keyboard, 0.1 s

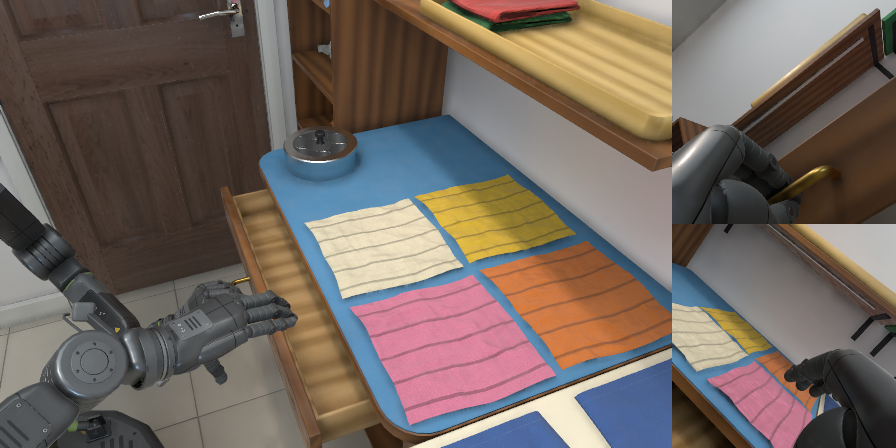R -131 549 463, 39 86 32, 66 -50 56, 96, tips 15 -12 123, 21 106 124, 4 106 125, -13 107 122, -28 104 102. L -214 794 760, 91 25 32, -24 97 -8, 0, tips 15 -45 122, 21 -51 125, 5 -46 123, -13 -48 122, -27 -58 109. Base. Camera 1470, -2 61 79, 100 3 0

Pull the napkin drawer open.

L> a10 s4
